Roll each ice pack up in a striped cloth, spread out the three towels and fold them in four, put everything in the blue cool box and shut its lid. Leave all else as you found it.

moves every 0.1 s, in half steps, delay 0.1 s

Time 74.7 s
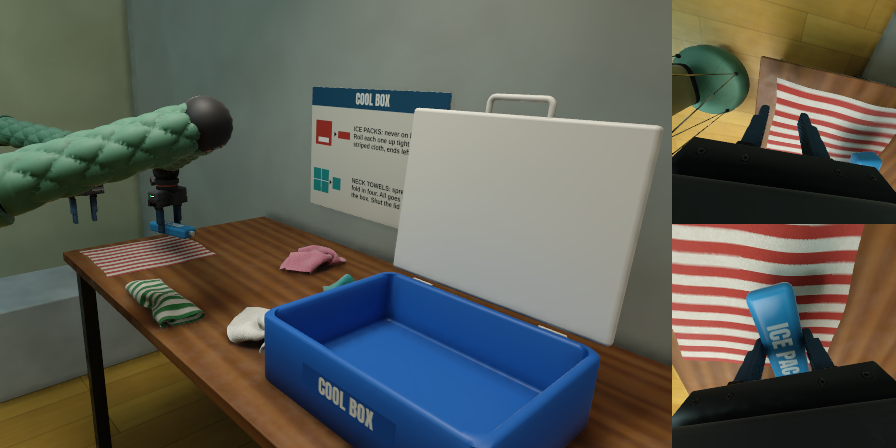C516 R374618619500600500555500584050e432525512 L317610611500600500575500566041e201545659

R433506471500520500500
R442508476501522502500
R457508481501522502500
R468510485500518500500
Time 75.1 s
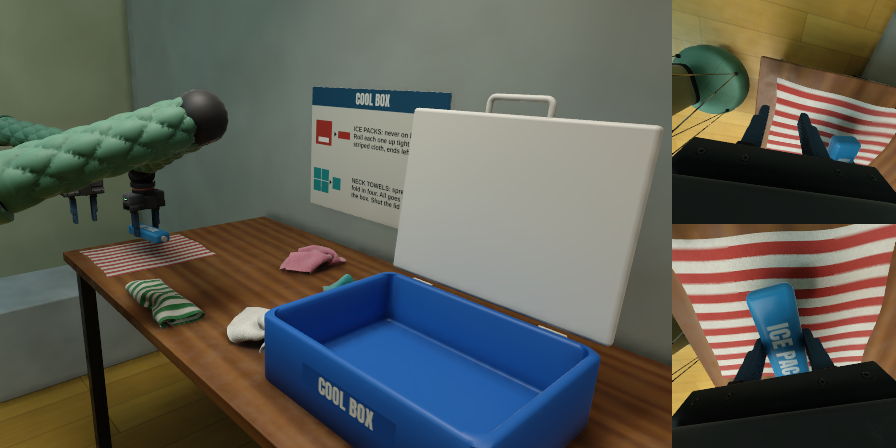C516 R360620614500600500567500574050e429522516 L317610611500600500575500566041e201545659

R481514490500512500500e489506520
R486518493500506500500
R492522494500504500500
R496522495500504500500
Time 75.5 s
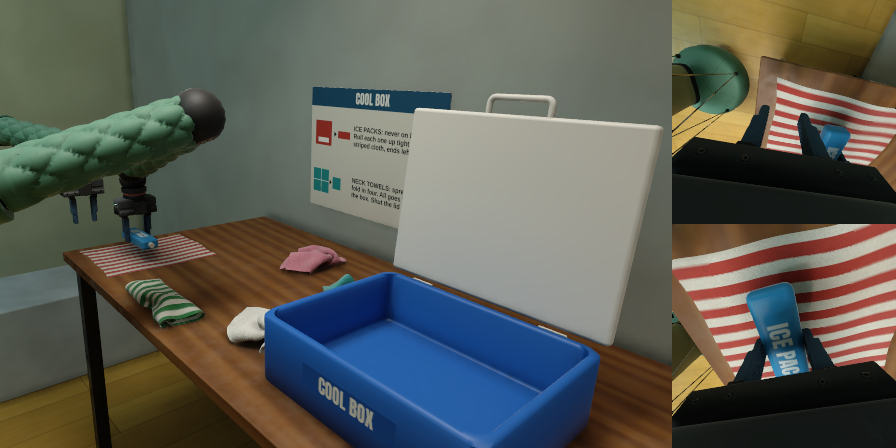C516 R355624612500600500574500567050e427522518 L317610611500600500575500566041e201546659

R497522497
R499520498
R500518497
R500516497
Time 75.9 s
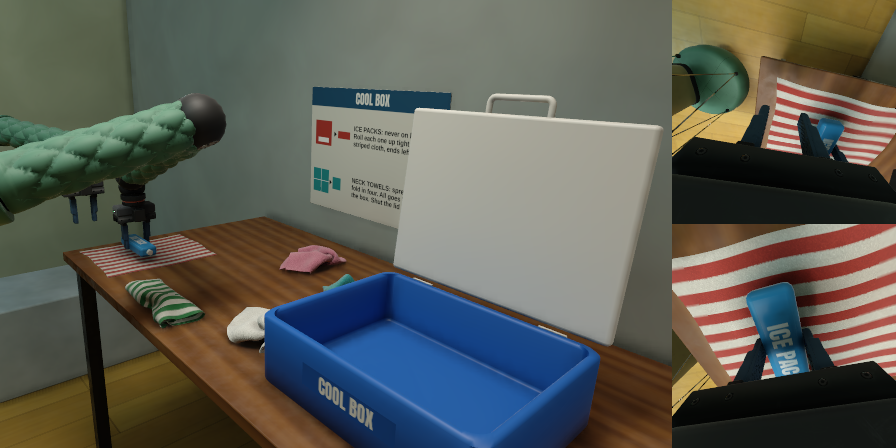C516 R354629612500600500575500566050e427525520 L317610611500600500575500566041e201545659

R500510497
R500506497
hold
hold
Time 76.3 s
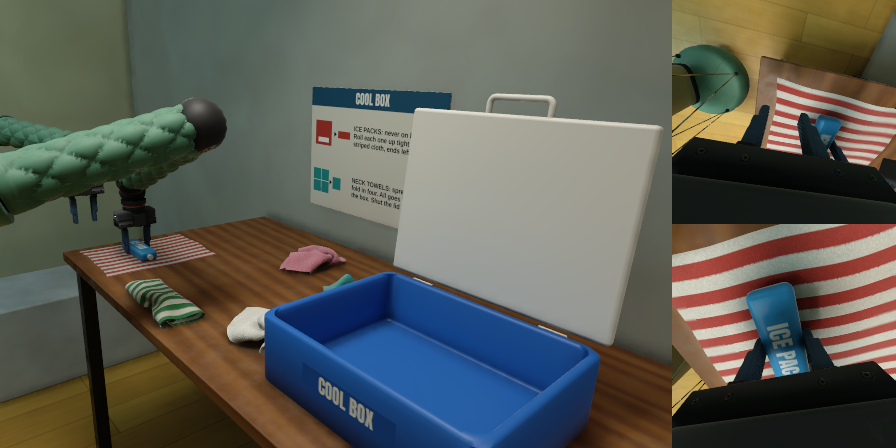C516 R354632612500600500575500566050e427527521 L317610611500600500575500566041e201545659

R500496497
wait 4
R502496496
hold
hold
hold
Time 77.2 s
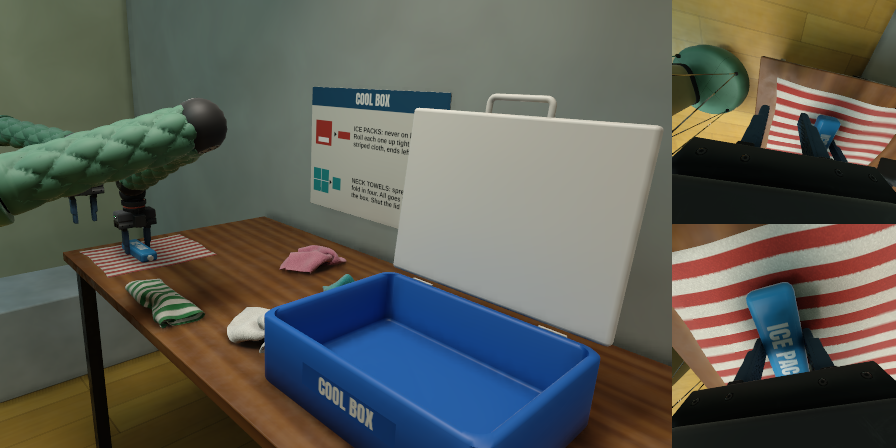C516 R354633611500600500575500566050e427527521 L317610611500600500575500566041e201545659

R499498498500500500516
hold
R500496497
hold
hold
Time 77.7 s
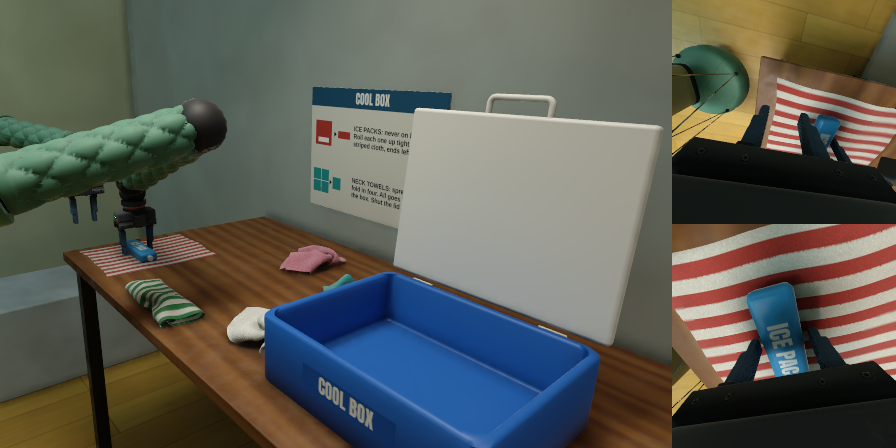C516 R354633611500600500575500566066e427527521 L317610611500600500575500566041e201545659

hold
R500484497
R500468497 L503498497
R500454494 L505500496
R502450490500502500497e499480490 L505502496
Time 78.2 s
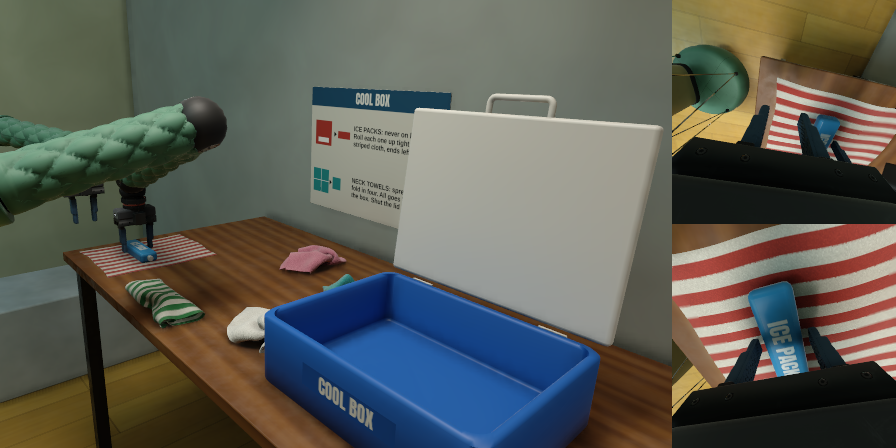C516 R354630611500600500575500566066e427526520 L317610611500600500575500566041e202546659

R503462485 L505504496
R503480476 L505508496
R506492455500500500495 L506514498
R507496435500500500489 L509520498
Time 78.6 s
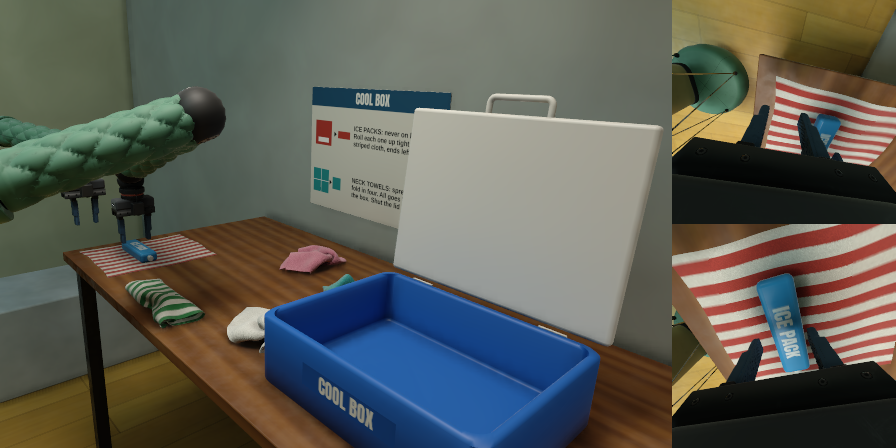C516 R355623608500600500576500565063e428521516 L318612611500600500575500566041e203546659

R507498417 L511524498
R505498408500500500495e528498447 L511528498
R499498413e523496451 L509530498
R494500426498500501497e518502463 L507530499
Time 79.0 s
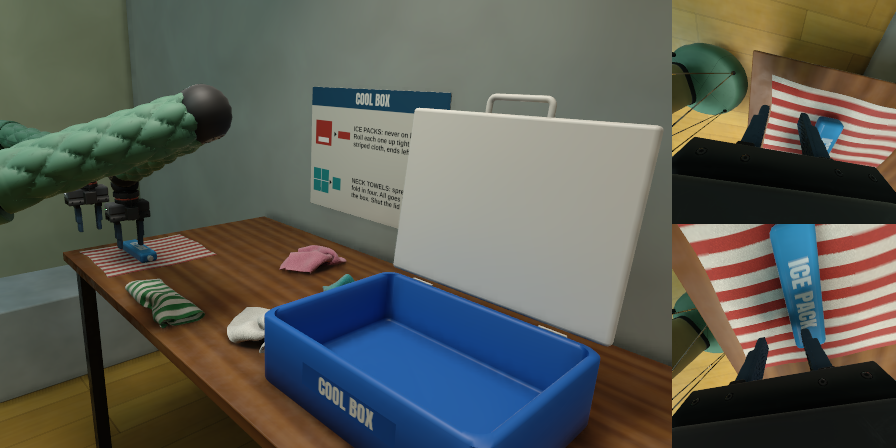C516 R356623593500600500576500565047e434519505 L320617611500600500575500566041e205549660

R490506445e511506480 L506530500
R486510462 L506528500
R484518472 L504528499
R486524478500500500496 L506524498
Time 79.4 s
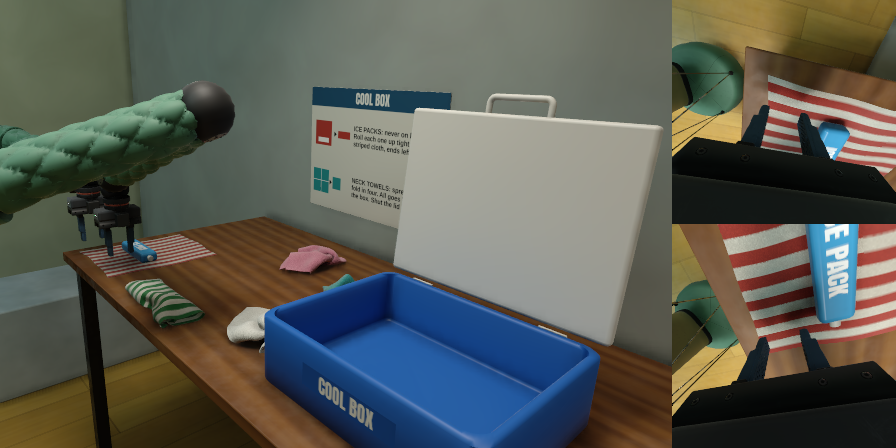C516 R354624581500600500576500565044e436518499 L322624611500600500575500566041e207552660

R490528482 L505522496e511510504
R492526488 L502522496
R496520493 L500518497
R499516496 L499518496
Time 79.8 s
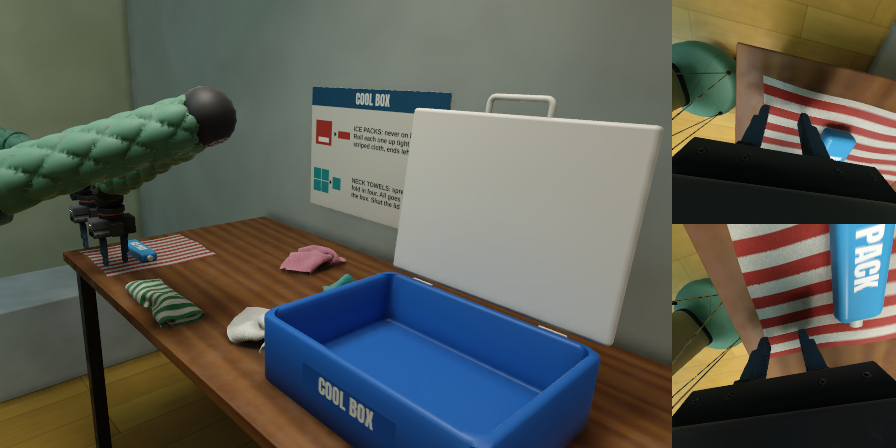C516 R352630577500600500576500565040e436521500 L323630611500600500575500566041e209554661

R500512497 L500512497
R500508497 L500508497
R500504497
hold
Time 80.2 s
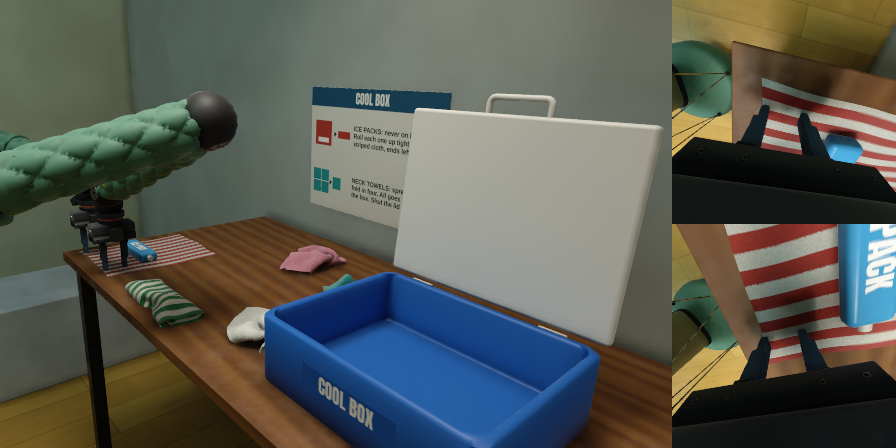C516 R352633577500600500576500565040e436523501 L322633611500600500575500566041e209556661

hold
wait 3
L502496496
hold
hold
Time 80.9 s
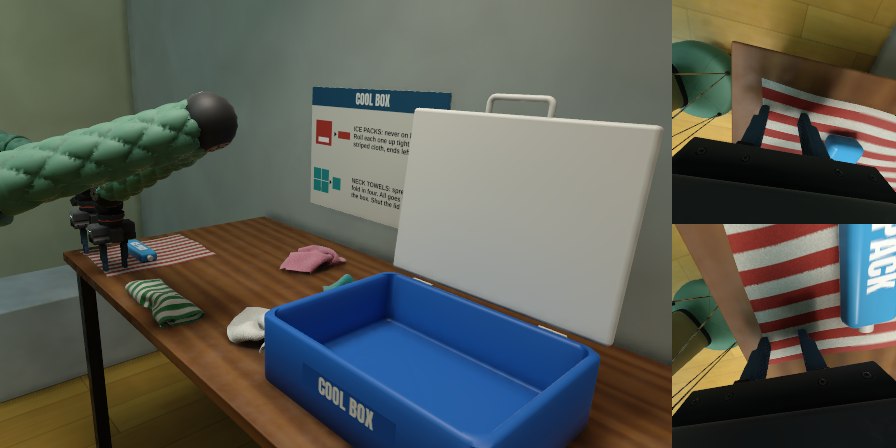C516 R352633577500600500576500565040e437523502 L322633611500600500575500566041e209556661

hold
L500500497
R499500498
R499504498 L500502497
R500504497 L502502499
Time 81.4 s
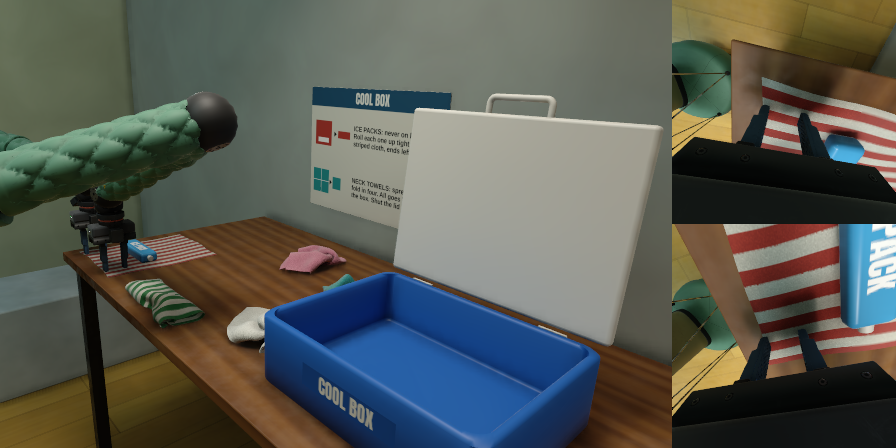C516 R352634577500600500576500565040e436523502 L323634611500600500575500566041e209556661

R500504497 L500504497
R500502497 L500504497
R500504497 L500504497
L500504497500500500497
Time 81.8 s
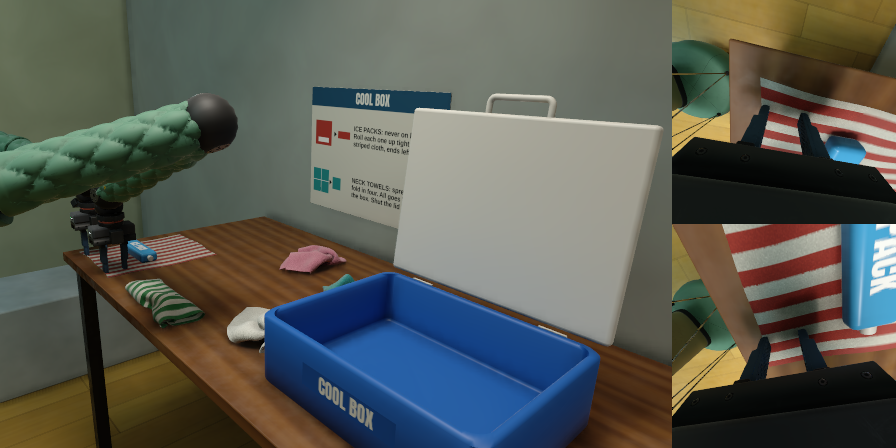C516 R352634577500600500576500565040e437524502 L323635611500600500575500566041e210557661

hold
hold
R500502497 L500502497500500500496
hold
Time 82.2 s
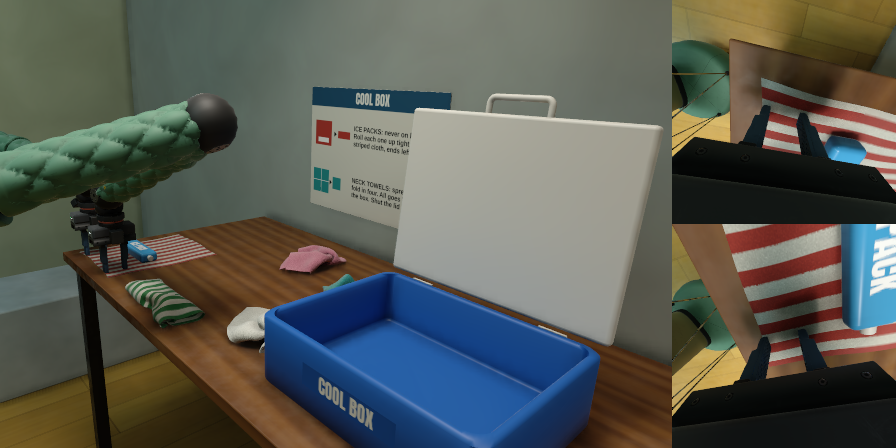C516 R352634577500600500576500565040e437524502 L323635611500600500575500566037e210557661

R502502499500500500493 L502502499500500500497
R503502500 L503502500
R504502502500500500490 L504502502500500500494
R506502500 L504502502
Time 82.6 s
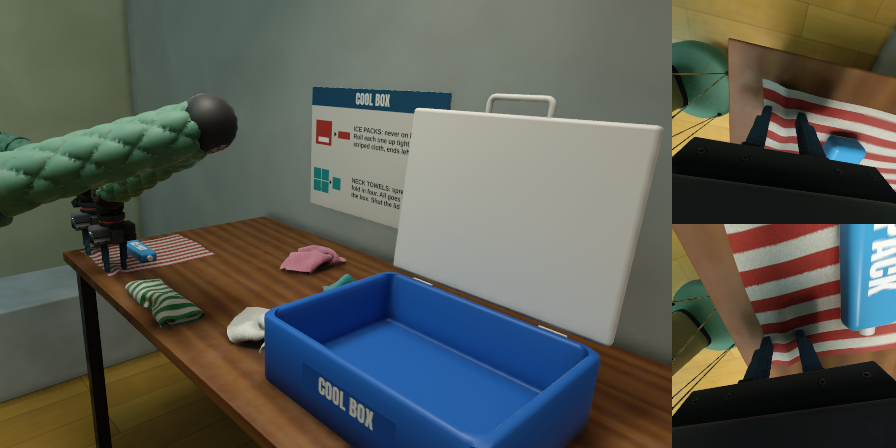C516 R352634578500600500576501565029e437524502 L323635611500600500576500565029e210557661

R506502500502500499494 L504502502500498500495
R507502502 L504502502
R504502502500500500496 L504502502502500499495
R505502503 L505502503
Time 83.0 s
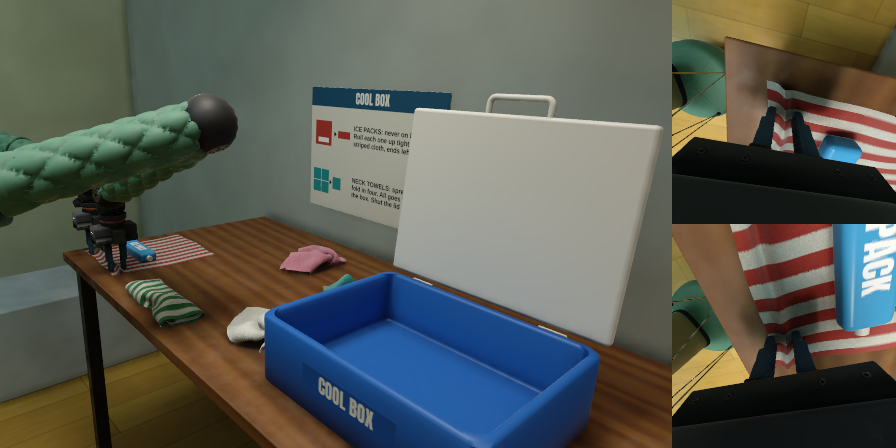C516 R353634578500600500576500565019e437524502 L324635612500600499575500566019e211557661

R505502503500500500494 L504502505500500500494
R507502502 L504502505
R506504500502500499496 L504502502500500500496
R504502502 L504502502
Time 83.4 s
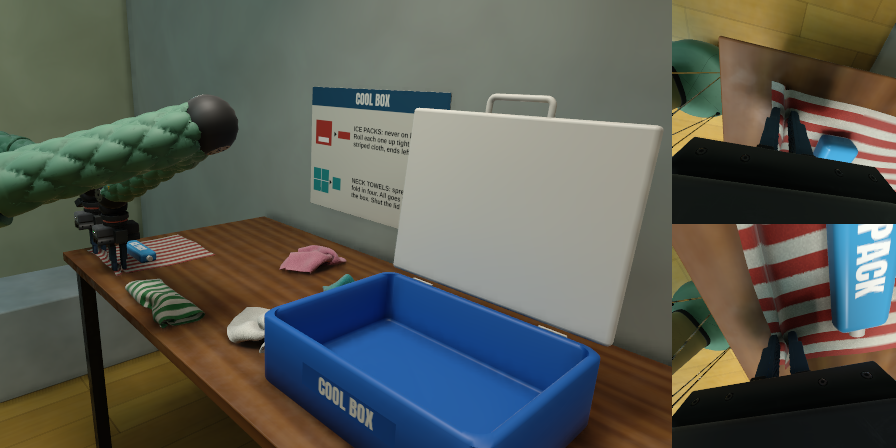C516 R354634579500600500576501565009e437525502 L325635613500600499575500566008e211557661

R504502502500500500497 L504502502501500502497
R505504503 L504502502
R506502500 L504502502
R506502500 L505502503
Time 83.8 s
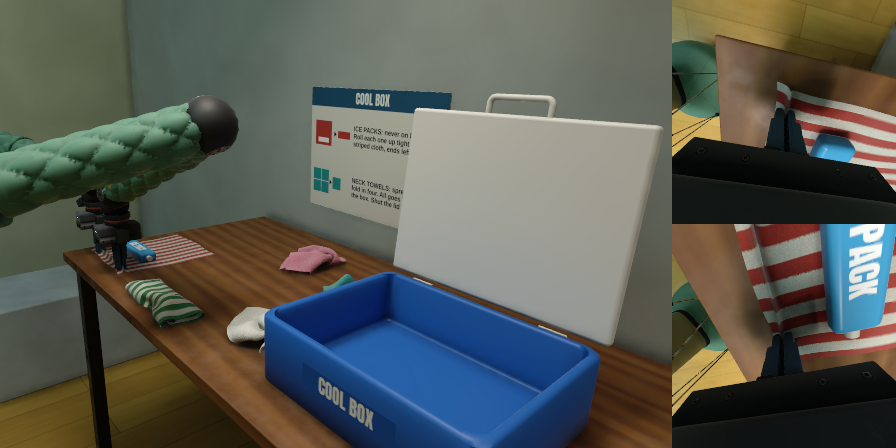C516 R355634580499600500576501565004e437525501 L326635613499600500575501566003e212557661

R504504502502500499495
hold
R502502499
L500504500
hold
R502504499 L502502499
hold
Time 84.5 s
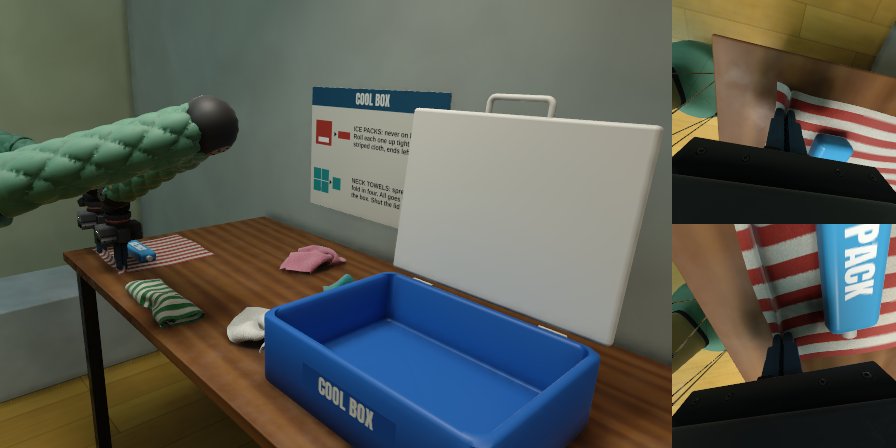C516 R355634580500600500576500565002e437525501 L326635614499600500575501566003e212557661

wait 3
R503498497498498501500 L501498502
R503492497497498503500 L501490502498500501500
R504482499495500504500 L503482503497500503500
R506474500495500507500 L503474503495500504500
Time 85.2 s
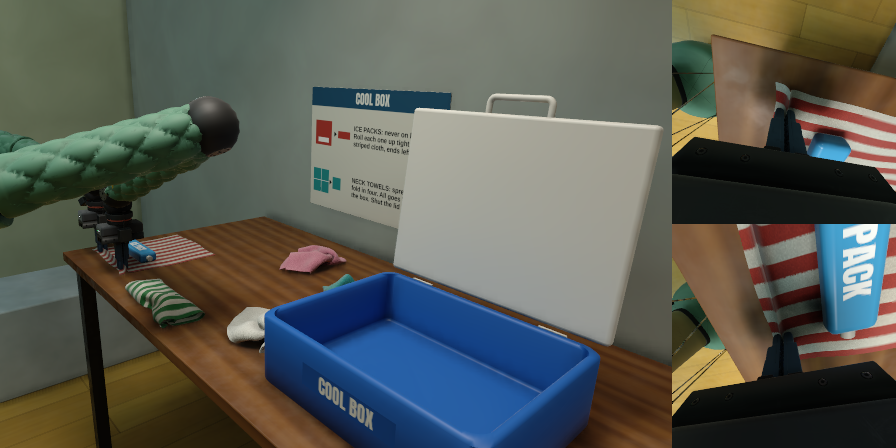C516 R356634580498600498575502566002e438526501 L327634614498600499576502566003e212557661

R507470502492498509500 L503470503492500509500
R510472502491500511500 L507470505489500512500
R512474505489500512500 L511472509488500513500
R516474510488500513500 L512472511489500515500
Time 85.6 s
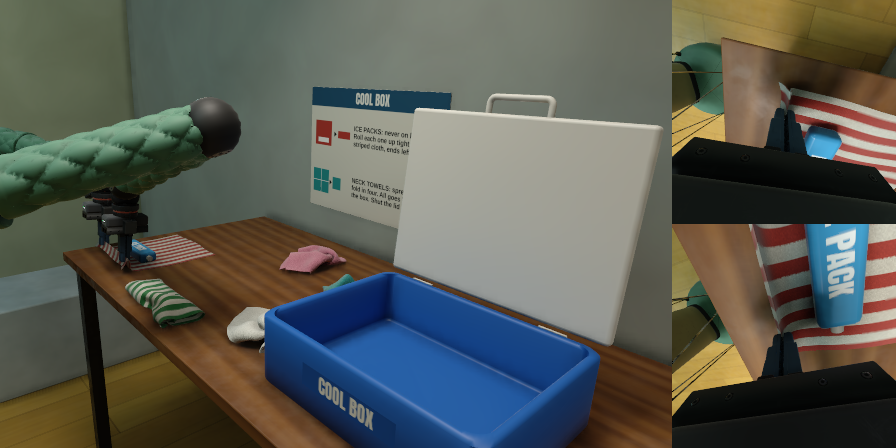C516 R357628581492599493575511565002e439526498 L328628615492599492575511565003e214555661

R515476511486500515500 L513476512489500515500
R515480508485500516500 L513480512488500516500
R515484508485500516500 L513484512486500517500
R516486510485500516500 L515484511486500517500
